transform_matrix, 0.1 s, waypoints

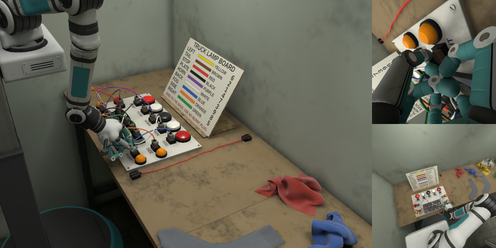R 315 -247 59, 66 -11 -74, 0 99 -15, 15, tips 0 -18 150, 25 -10 108, -4 -5 134, -8 20 145, 20 6 93. Base. Camera -78 -1348 894, 42 73 -54, 87 -49 1
matrix: -0.754 -0.001 0.657 0.315 -0.101 0.988 -0.114 -0.247 -0.650 -0.153 -0.745 0.059; gripper: 0.015; thumb: 0.000 -0.018 0.150; index: 0.025 -0.010 0.108; middle: -0.004 -0.005 0.134; ring: -0.008 0.020 0.145; little: 0.020 0.006 0.093
base: 0.000 0.000 0.000

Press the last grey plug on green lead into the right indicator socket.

matrix: -0.801 -0.014 0.598 0.315 -0.075 0.994 -0.078 -0.247 -0.593 -0.108 -0.798 0.055; gripper: 0.000; thumb: 0.000 0.003 0.139; middle: -0.004 -0.006 0.133; ring: 0.000 -0.002 0.132; little: 0.019 0.007 0.094
